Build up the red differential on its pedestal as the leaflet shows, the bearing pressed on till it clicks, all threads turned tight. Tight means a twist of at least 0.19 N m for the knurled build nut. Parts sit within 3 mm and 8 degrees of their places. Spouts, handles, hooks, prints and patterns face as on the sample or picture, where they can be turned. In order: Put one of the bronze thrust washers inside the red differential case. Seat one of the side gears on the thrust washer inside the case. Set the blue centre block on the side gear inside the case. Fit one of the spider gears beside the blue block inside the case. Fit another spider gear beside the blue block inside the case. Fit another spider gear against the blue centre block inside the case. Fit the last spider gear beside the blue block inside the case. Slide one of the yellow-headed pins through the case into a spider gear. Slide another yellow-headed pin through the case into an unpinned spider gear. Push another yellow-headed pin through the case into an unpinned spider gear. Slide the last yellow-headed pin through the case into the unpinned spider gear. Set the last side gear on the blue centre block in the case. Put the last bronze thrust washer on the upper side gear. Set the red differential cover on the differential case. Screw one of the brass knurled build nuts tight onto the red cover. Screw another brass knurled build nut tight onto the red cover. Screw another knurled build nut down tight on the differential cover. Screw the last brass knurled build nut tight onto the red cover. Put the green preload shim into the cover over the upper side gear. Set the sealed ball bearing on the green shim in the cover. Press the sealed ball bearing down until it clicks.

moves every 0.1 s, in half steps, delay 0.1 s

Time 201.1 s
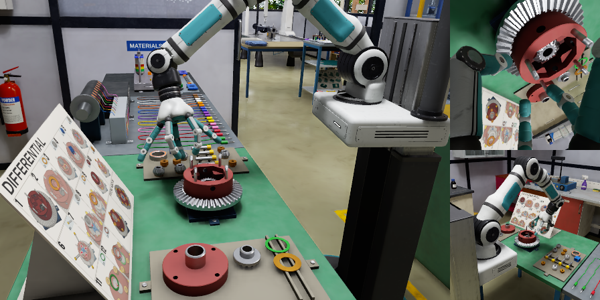C522 R474595478526588461526454415062t500461646i613463629m523532647r477532647l388463629e540481516

R489486566510494510500m497496500r503496500
R483506588511494512500t500504500m497496500r503496500
R480518600511492512500t500504500m497496500r503496500
R480522603511492512500t500504500
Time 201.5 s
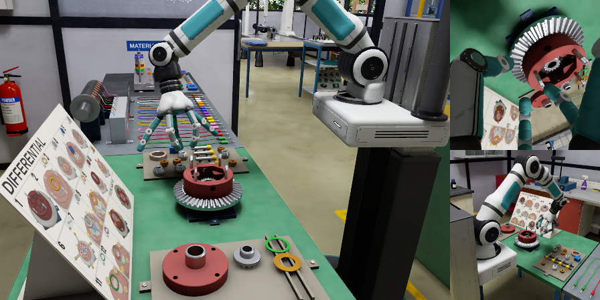C522 R472594490522592468532462413053t500465646i613463629m520528647r480528647l388463629e542479520

R480524603513494510500t500503499i499501501m497497499r502497499l501500501
R480524603514494512500t500500501i499500500m499499500r501499500l499500500
R481524602514492512500t500502499m498498499r501498499
R481524602513492510500t500506498i497501503m496495498r504495498l504501503
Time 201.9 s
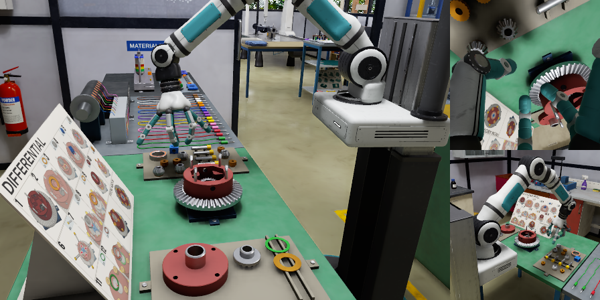C522 R467599512516596477539472412045t500469646i612464630m518524646r482525646l388463629e541480527

R480526600513492510500t500501500i501500500m501501500r500500501l501500500
R480524600513492510500r499501501
R480524600514494512500l497499498
R480526600514494512500m501501501l499500500
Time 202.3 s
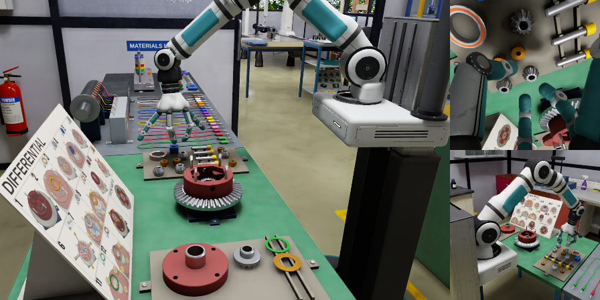C522 R462605534509599486547483413042t500471646i612463630m517524646r483523647l389464630e538483534

R481530594514492509500l499500500
R484534585514492509500
R489534558512494509500
R496530531508496507500
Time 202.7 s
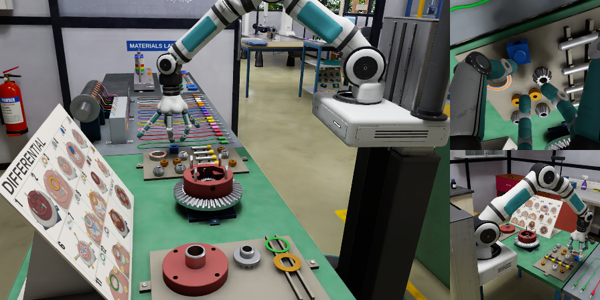C522 R457611554503600496552495415045t500470646i613463629m518525647r482524647l387463629e536487541

R500518510
hold
hold
hold
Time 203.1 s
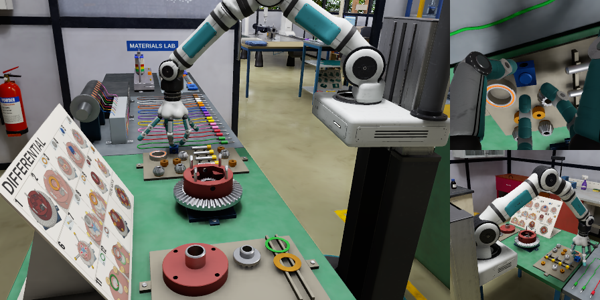C522 R457616558500600499553499416045t500470646i613463629m518525647r482524647l387463629e534489542

hold
hold
hold
R502498499
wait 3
R502512499
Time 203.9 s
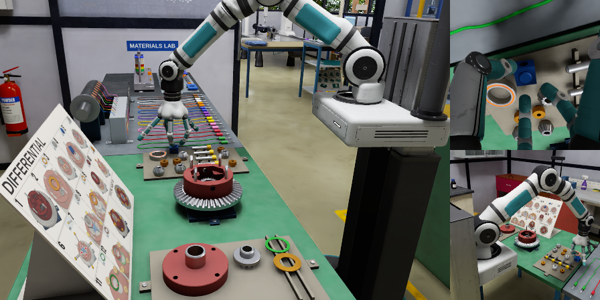C522 R457616558500600499553500415045t500470646i613463629m518525647r482524647l387463629e535489542

R503524498
R503528498
R502522499503500500500
R503514500
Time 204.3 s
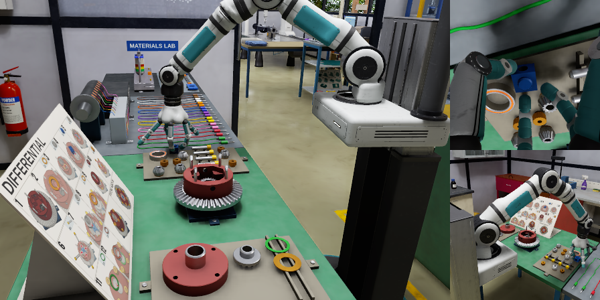C522 R457621558500600500553500415045t500470646i613463629m518525647r482524647l387463629e533491542

R501502502500500500500
R501498502
hold
hold
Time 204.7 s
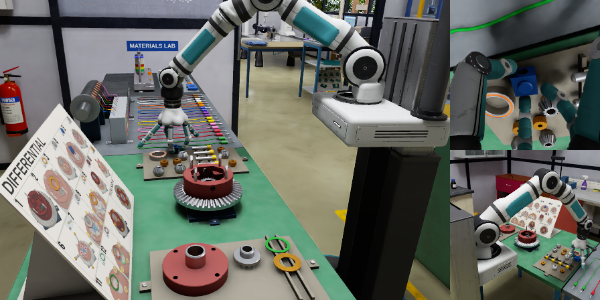C522 R457622558500600500554500416045t500470646i613463629m518525647r482524647l387463629e532493542

Rt500503500m498497500r502497500
Rt500504500m497495500r503496500
Rt500504500m497495500r503496500
Rt500504501m496495500r503496500
Rt500504501m496495500r503496500
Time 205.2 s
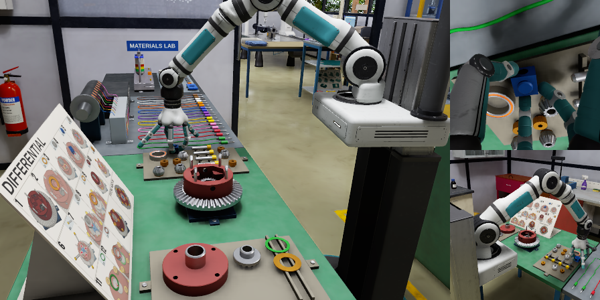C522 R457622558500600500554500416036t500474646i613463629m515521647r485521647l387463629e532493542

Rt500505500m498497500r503496500
Rt500501499m500500499r504495499
Rt500505498m497496498r502497498l501500501
Rt500507497i497501503m495494497r503496497l504501503
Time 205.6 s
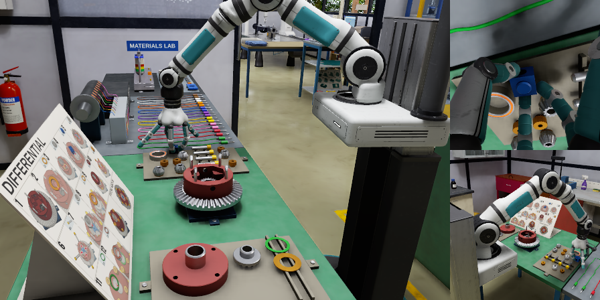C522 R457622558500600500554500416031t500475647i613463629m514519647r487518648l387463629e532493542

Rt500507497i494502505m496495497l506502505
R503494500i494502505m497496498l506502505
R503488500i495502504l506502505
R500476500i494502505l506502505
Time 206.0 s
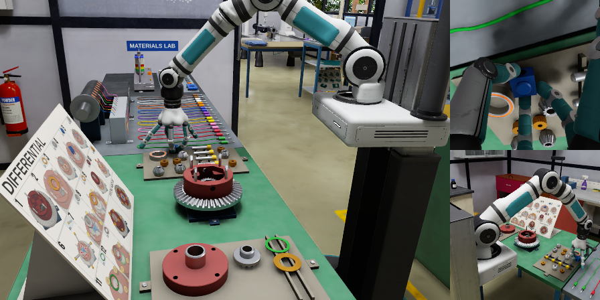C522 R457622558500600500554500416029t500477647i607465635m513518647r487518647l393465634e532492542

R500464500i494502505l506502505
R504448492i495501503l505502504
R513430478500498500500t500505498i500500499l503501502
R521428452500496500500t500506497i501499499m496495497l501500500
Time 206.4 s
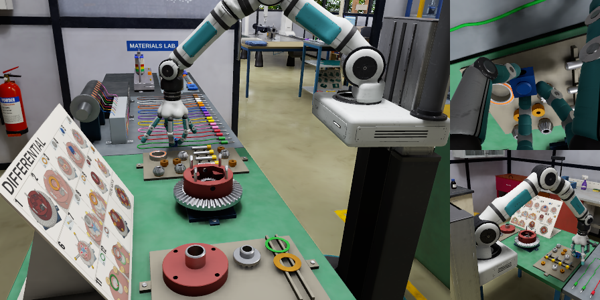C522 R457613556500600500554500416029t500477647i600467639m513518647r487518647l399467639e535489541

R531440424500496500500i496501502r503495497l501500500
R538456407500496500500t500507497i494502504m496494497r504495497l504501502
R540464400i494502504l506502504
R542470399499498498500i494502504l507502504
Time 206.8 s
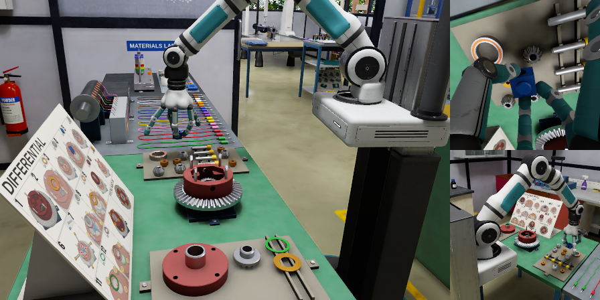C522 R463602540500600501556501417029t500477647i597468641m513518647r487518646l402468641e543478534

R542470399499496498500
R540470400
R540470400500496500500l503501501
R540472400
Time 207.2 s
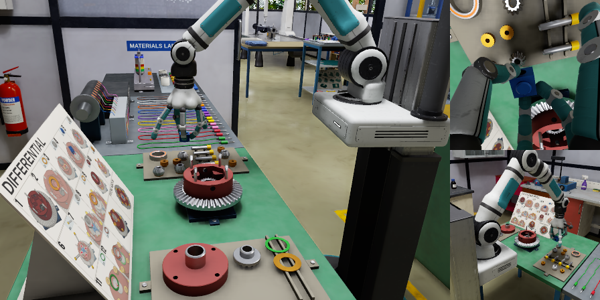C522 R472596518500600501558501418029t500477647i593470644m513518647r487518646l408470644e551471524

R541470402497496500500
R543472400
R542474399499498498500
R542482399500496500500
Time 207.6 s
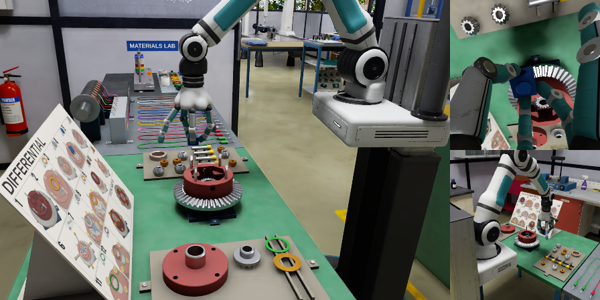C522 R480590496500600500559500420029t500477647i592470644m513518647r487518646l410470645e558466517

R542488399
R538504404497496500500
R535528414497496500500
R526544438499496498500
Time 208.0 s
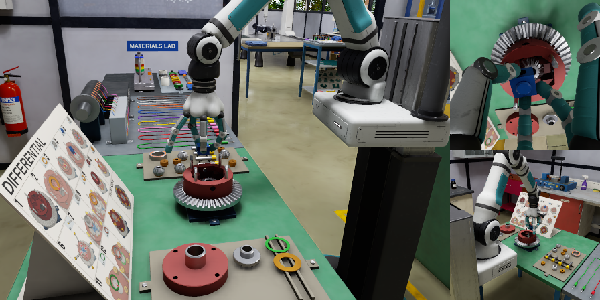C522 R489590475500600501562501421029t500477647i592470644m513518647r487518646l410470645e563465509

R514546469
R505534494
R502514503498500501500
hold
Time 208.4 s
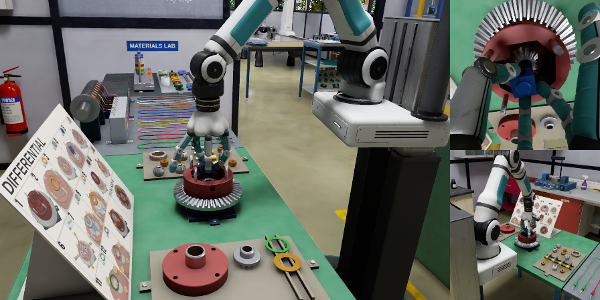C522 R491599468501600501563500422029t500477647i592470644m513518647r487518646l410470645e559469503

hold
hold
R501498502
hold
R502498503
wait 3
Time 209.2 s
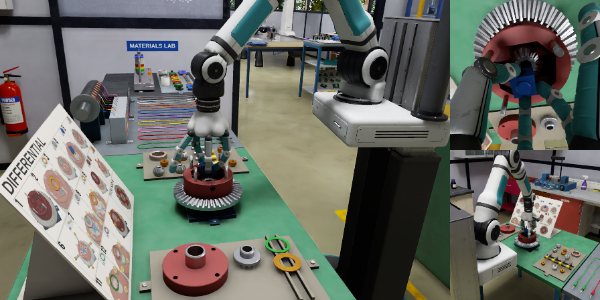C522 R491599468500600500563500422029t500477647i592470644m513518647r487518646l410470645e559469503

R502508503503502500500
R502518503506504501500
R504522502507506500500
R504518502506506501500
R504514505
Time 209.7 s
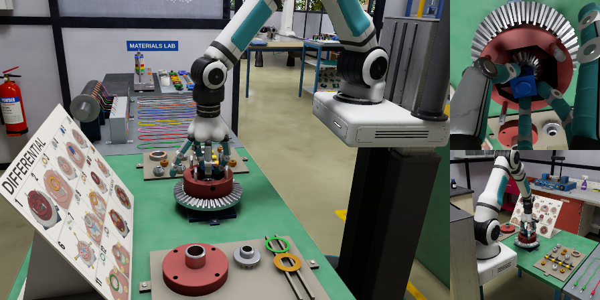C522 R491603469500600504561503421029t500477647i592470644m513518647r487518646l410470645e557471502

R504510505503502500500
R502508503t500508496m495495497r503495498l501501501
R501508502500500500500t500506497m496497498r502497498
Rt500502499m499499499r501499499l501500500
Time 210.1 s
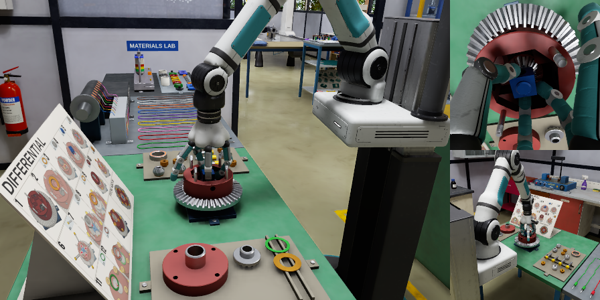C522 R492606469500600506559505420029t500477647i592470644m513518647r487518646l410471645e556472500

Rt500499500m501500500r501500500l500499499
R501498502t500499500m501500500r500501500l499499499
Rt500499500m501501500
Rt500499500r499501500
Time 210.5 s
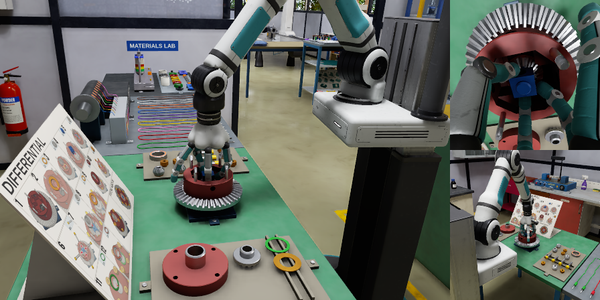C522 R492606469500600506559504420031t500475647i592470644m514518647r487519647l411470645e555472500

Rt500497500m502503500r498503500
Rr497504500
hold
Rr496505501
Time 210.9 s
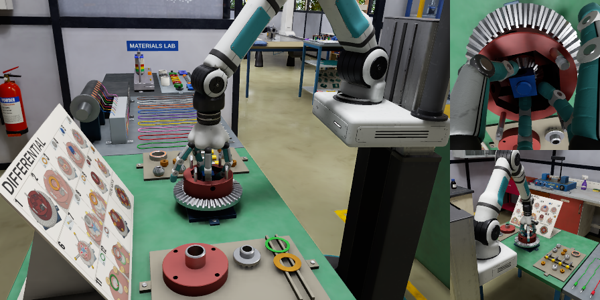C522 R491606469500600506559504420036t500472647i592470644m516521647r486519645l410470644e555472500

hold
Rr496505501
hold
Rr496506502
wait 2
R503478500r496506503
R503454500
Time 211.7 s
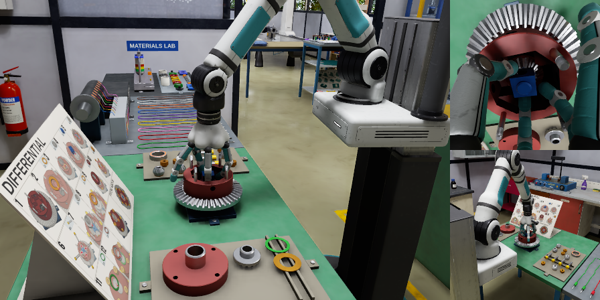C522 R491606469500600505559504420037t500472647i592470644m516522647r485520645l410470644e556472501

R501436502500502500500i506498497r499501501l493498497
R499432506502506499500t500499500i511496493m501502500l486496492
R488434514507514500500i510497493r501498499l484495490
R473442528510524500500i512496490l486496490
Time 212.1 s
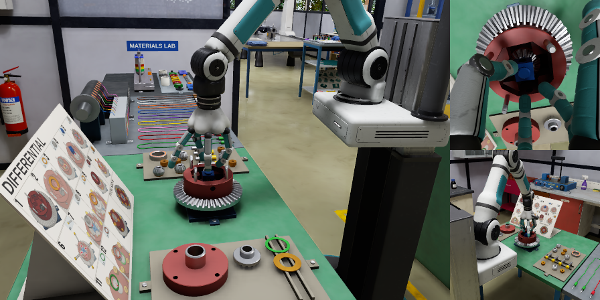C522 R491595469500600506558505419041t500472647i598468641m516522647r482525648l404468642e561468503

R450466550513530500500i511497491r501499499l490497492
R433490568514532499500i511497491l493498495
R426506575514532499500i507498494
R425510576514532502500
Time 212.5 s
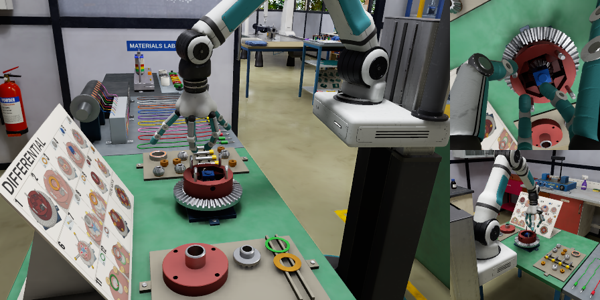C522 R482587479503599514540512409042t500471647i608465634m517523647r483523647l389464631e557469505

R426514575514530505500i502499498
R428520574514530505500l498500498
R430528570514532505500
R435540566516532505500i501500499
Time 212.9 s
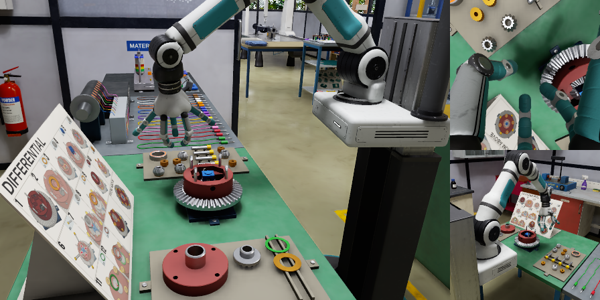C522 R465591495506597523518522404042t500471647i612464630m517523647r483523647l389464631e546478508

R443552558518532507500l497499497
R452564549516532508500
R466574535516530508500
R480578523514526509500l498499498
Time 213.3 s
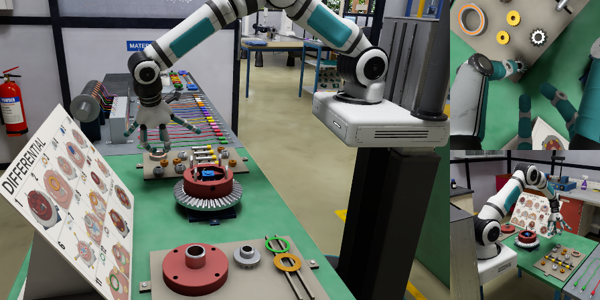C522 R453602507509594532494533406042t500471647i613464629m517523647r483523647l388464631e533492509

R491566512512520509500
R498548504506514505500
R501524502504506502500
hold
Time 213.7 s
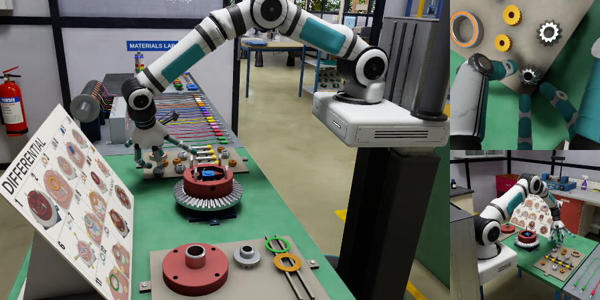C522 R450616510511592539478540411042t500471647i613463629m517523647r483523647l387463629e527504507

hold
R503498500
hold
hold
R502510503
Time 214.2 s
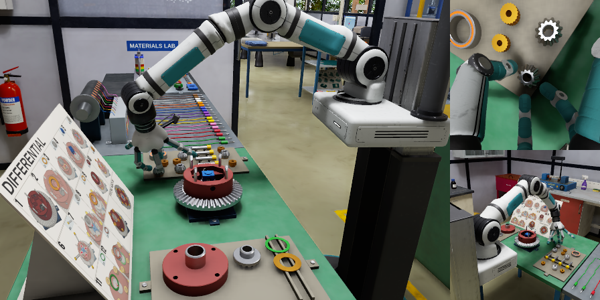C522 R450617510510591540477541412042t500471647i613463629m517523647r483523647l387463629e527505507

R504524502
R504530502
R503526500498500501500
R501514502
